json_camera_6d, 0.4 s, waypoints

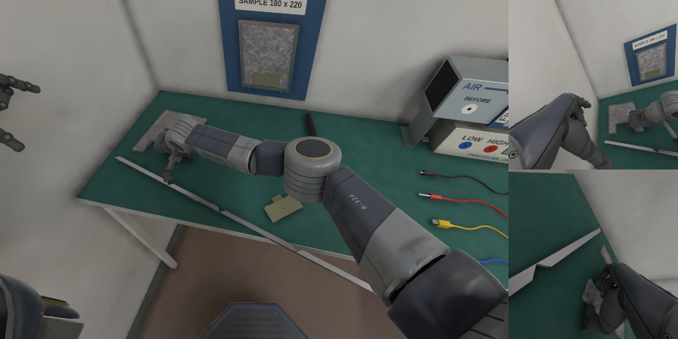R -248 -48 743, 12 23 97, -95 -24 18, 22, tips 16 21 106, 17 72 107, 7 43 68, -10 40 60, -21 40 55. L -406 -96 401, 30 29 91, 8 94 -33, 72, tips 15 12 123, 15 -106 124, 6 -44 74, -10 -40 66, -21 -39 60. Base. Head 1 53. Camera 562, 0 -60 -80
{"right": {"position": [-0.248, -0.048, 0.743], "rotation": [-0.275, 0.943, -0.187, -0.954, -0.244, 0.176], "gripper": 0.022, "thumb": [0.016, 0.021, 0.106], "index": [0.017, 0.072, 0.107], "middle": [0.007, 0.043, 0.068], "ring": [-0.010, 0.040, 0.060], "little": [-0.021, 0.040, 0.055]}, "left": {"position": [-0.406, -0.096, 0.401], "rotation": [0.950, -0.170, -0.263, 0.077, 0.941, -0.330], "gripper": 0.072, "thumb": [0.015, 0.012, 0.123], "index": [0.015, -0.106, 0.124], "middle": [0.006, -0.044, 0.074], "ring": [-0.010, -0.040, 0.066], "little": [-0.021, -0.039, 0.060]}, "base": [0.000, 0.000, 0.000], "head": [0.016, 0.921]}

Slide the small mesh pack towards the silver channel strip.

{"right": {"position": [-0.216, -0.027, 0.728], "rotation": [-0.310, 0.933, -0.181, -0.941, -0.274, 0.200], "gripper": 0.007, "thumb": [0.017, 0.029, 0.104], "index": [0.018, 0.064, 0.105], "middle": [0.007, 0.043, 0.065], "ring": [-0.010, 0.041, 0.057], "little": [-0.021, 0.040, 0.053]}, "left": {"position": [-0.406, -0.096, 0.401], "rotation": [0.950, -0.169, -0.262, 0.077, 0.941, -0.329], "gripper": 0.072, "thumb": [0.015, 0.012, 0.123], "index": [0.015, -0.106, 0.124], "middle": [0.006, -0.043, 0.075], "ring": [-0.010, -0.040, 0.066], "little": [-0.021, -0.039, 0.060]}, "base": [0.000, 0.000, 0.000], "head": [0.018, 0.921]}
